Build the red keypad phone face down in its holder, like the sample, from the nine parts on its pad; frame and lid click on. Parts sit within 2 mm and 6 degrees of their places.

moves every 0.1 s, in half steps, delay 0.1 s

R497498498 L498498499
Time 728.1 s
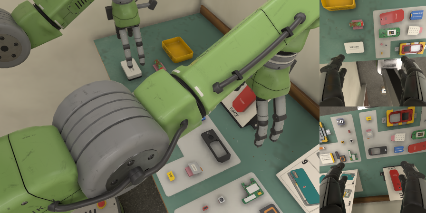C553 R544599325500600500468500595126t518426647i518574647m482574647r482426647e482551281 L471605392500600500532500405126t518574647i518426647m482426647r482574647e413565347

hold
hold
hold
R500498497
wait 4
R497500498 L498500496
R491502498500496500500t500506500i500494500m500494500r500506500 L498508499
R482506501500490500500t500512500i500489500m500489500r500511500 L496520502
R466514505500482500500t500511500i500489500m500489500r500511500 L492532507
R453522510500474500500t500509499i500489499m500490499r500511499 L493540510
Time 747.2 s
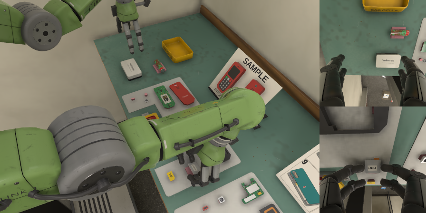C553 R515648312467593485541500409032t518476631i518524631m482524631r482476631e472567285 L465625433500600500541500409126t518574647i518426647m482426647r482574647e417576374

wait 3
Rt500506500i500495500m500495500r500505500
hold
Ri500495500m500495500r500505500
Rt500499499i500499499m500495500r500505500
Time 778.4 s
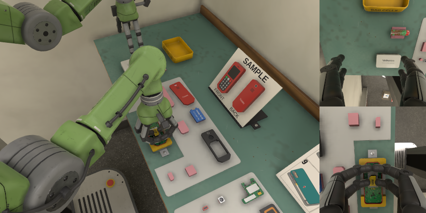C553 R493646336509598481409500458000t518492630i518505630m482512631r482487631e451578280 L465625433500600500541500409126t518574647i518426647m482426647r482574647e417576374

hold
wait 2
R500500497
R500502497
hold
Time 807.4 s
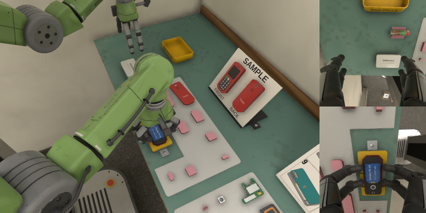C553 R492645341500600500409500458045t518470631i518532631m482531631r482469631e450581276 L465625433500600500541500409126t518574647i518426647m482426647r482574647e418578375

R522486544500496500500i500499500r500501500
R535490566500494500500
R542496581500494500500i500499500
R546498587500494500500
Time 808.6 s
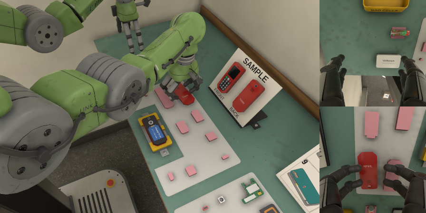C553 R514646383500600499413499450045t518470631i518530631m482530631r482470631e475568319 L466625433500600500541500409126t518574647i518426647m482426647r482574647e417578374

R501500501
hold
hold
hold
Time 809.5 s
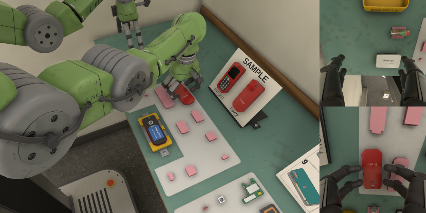C553 R514648384500600500414500449045t518470631i518530631m482530631r482470631e475568319 L465625433500600500541500409126t518574647i518426647m482426647r482574647e417578374

R500512497
R500506497
hold
hold
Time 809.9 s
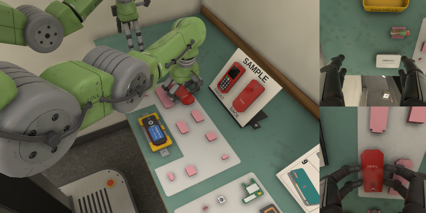C553 R514650384500600501414500449045t518470631i518530631m482530631r482470631e476568319 L465625433500600500541500409126t518574647i518426647m482426647r482574647e417578374

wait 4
Rt500504500i500497500m500497500r500503500
Rt500506500i500495500m500495500r500505500
Ri500495500m500495500r500505500
R499500499t500499500i500500499m500500499r500505500
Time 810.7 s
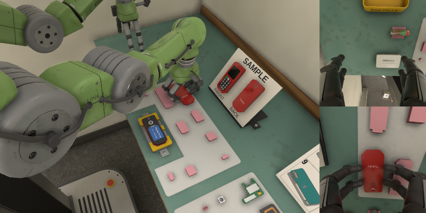C553 R514650384500600501414500449040t518472632i518529631m482528631r482473631e476568319 L465625433500600500541500409126t518574647i518426647m482426647r482574647e417578374

Rt500501498i500497498m500496498r500503498
Rt500503497i500493497m500493497r500506497
R498500496t500503498i500493498
R498492496t500504499i500493498m500492498r500507498
R498482496i500492498r500509498
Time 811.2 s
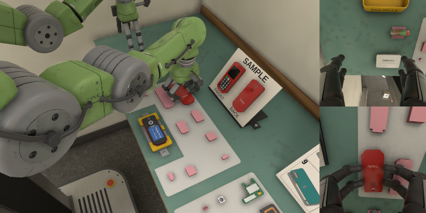C553 R514650384500600501414500449040t518472630i518528630m482528630r482473631e476568319 L465625433500600500541500409126t518574647i518426647m482426647r482574647e417578374

R494468489t500505498i500491497m500491497r500510497
R488464478t500506498i500490497m500490497r500511496
R474470455499502499500t500507497m500489496
R461482435497506500500i500489496m500488496r500512495
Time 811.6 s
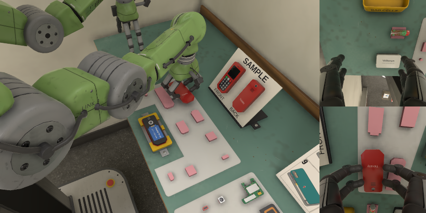C553 R513644381500600501414501449040t518472631i518528630m482528631r482473631e472571313 L465625433500600500541500409126t518574647i518426647m482426647r482574647e417578374

R452492422499506501500t500508497i500488496m500487495r500513495
R449498416499506501500i500487495r500514494
R450500412499506501500t500509496i500486494m500486494r500515493
R449502413499506501500t500510496i500485494m500485494r500516493
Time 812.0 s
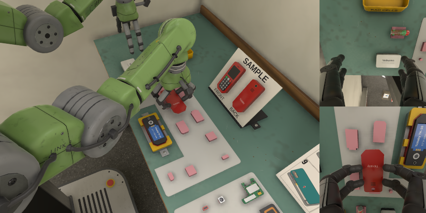C553 R502642363500600501411501454040t518472631i518528630m482528631r482473631e462578296 L465625433500600500541500409126t518574647i518426647m482426647r482574647e417578374

R452502416497508500500i500484494m500484493r500517493
R452504422497506500500
R460508434499504501500t500511495i500483493m500483492r500518492
R470510449499504501500
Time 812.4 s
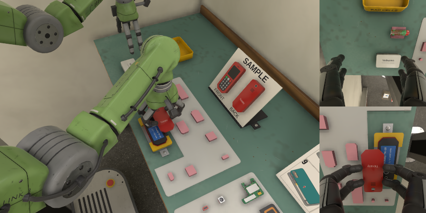C553 R492643347501600501410501457040t518472631i518528631m482528631r482473631e452581280 L465625433500600500541500409126t518574647i518426647m482426647r482574647e417578375

R483508471
R492508485
R495506493
hold
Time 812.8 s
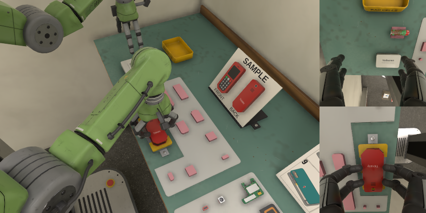C553 R490645343500600500409500459040t518472631i518528631m482528631r482473631e450582277 L465625433500600500541500409126t518574647i518426647m482426647r482574647e418578375

hold
hold
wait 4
R500500500
R500502500
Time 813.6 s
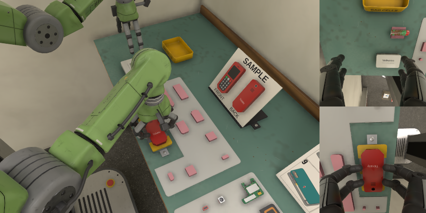C553 R490645343500600500409500459040t518472631i518528631m482528631r482473631e450582277 L465625433500600500541500409126t518574647i518426647m482426647r482574647e417578375

R499504499
hold
R499504499
hold
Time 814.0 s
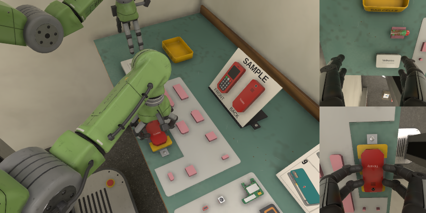C553 R490646343500600500409500459040t518472631i518528631m482528631r482473631e450582277 L465625433500600500541500409126t518574647i518426647m482426647r482574647e417578375

R500502497
hold
hold
hold
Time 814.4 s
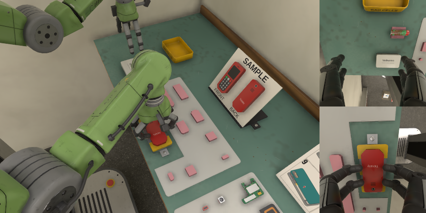C553 R490646343500600500409500459040t518472631i518528630m482528631r482473631e450582277 L465625433500600500541500409126t518574647i518426647m482426647r482574647e417578375

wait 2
R499504499
R499508499
R499512499
R497516497
R497518497
R499518499
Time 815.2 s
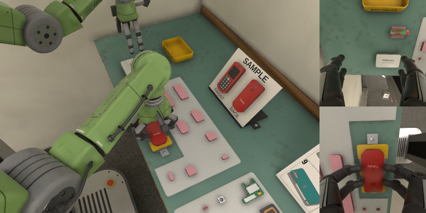C553 R490647343500600501409501459040t518472630i518529630m482529630r482473630e450582277 L465625432500600500541500409126t518574647i518426647m482426647r482574647e418578375

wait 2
R497512497
R497506497
R497502497
R497500497
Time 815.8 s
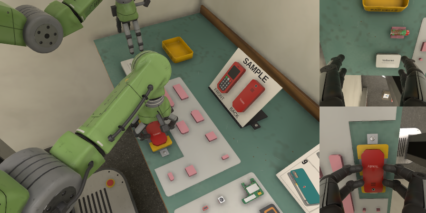C553 R490647343500600500409500458040t518472630i518529630m482528630r482473630e450582277 L465625433500600500541500409126t518574647i518426647m482426647r482574647e418578375

hold
hold
R499500499
hold
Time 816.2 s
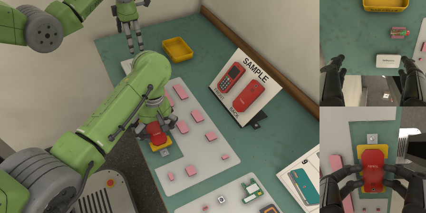C553 R490647343500600500409500459042t518471631i518529630m482529630r482472630e450582277 L465625433500600500541500409126t518574647i518426647m482426647r482574647e417578375

hold
Rt500505498i500491497m500491497r500509497
Rt500499500i500499500m500499500r500501500
Ri500501500m500501500r500499500
Rt500498500i500502500m500502500r500498500
Rt500498500
hold
Rt500499500r500498500
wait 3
R499492499t500496503i500505504m500505504r500495504
R499484499t500492509i500510512m500511512r500489512
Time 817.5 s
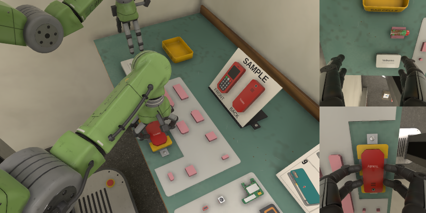C553 R490647343500600500409500459045t518470631i518530630m482530630r482470631e450582277 L465625433500600500541500409126t518574647i518426647m482426647r482574647e417578375

R497470497t500488514i500509513m500509513r500491513
R497456497i500508510m500508510r500492510
R497446497
R496442496
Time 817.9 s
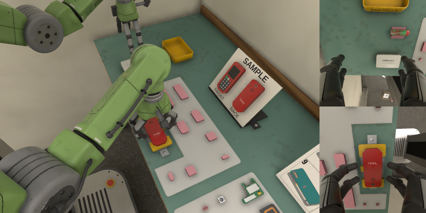C553 R490638343500600500409500459069t519458645i518543645m482543645r482457645e450580277 L465625433500600500541500409126t518574647i518426647m482426647r482574647e417578375

R493444496
R493448496
R491456495
R493466496
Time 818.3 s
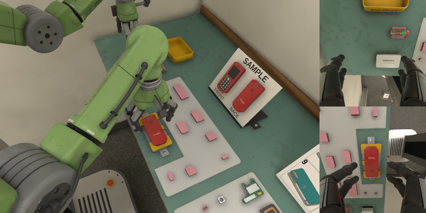C553 R489627342500600500409501459070t519457645i518543645m482543645r482457645e450576276 L465625433500600500541500409126t518574647i518426647m482426647r482574647e418578375

R496480496
R497490497
hold
hold
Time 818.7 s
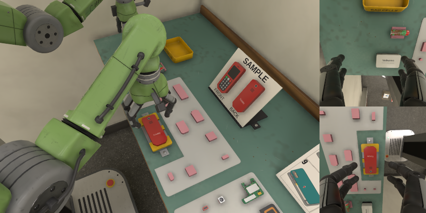C553 R488624342500600500409500459070t519457645i518543645m482543645r482457645e450575276 L465625433500600500541500409126t518574647i518426647m482426647r482574647e417578375

hold
hold
hold
hold
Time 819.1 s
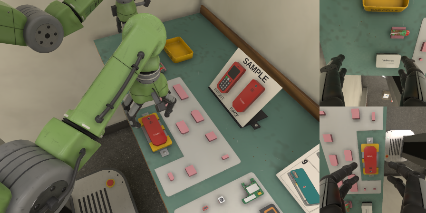C553 R488624342500600500409500459070t519457645i518543645m482543645r482457645e450575276 L465625433500600500541500409126t518574647i518426647m482426647r482574647e417578375

hold
hold
hold
hold
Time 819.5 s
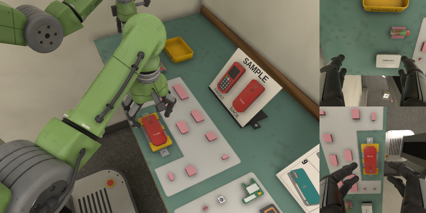C553 R488624342500600500409500459070t519457645i518543645m482543645r482457645e450575276 L465625433500600500541500409126t518574647i518426647m482426647r482574647e417578375

done
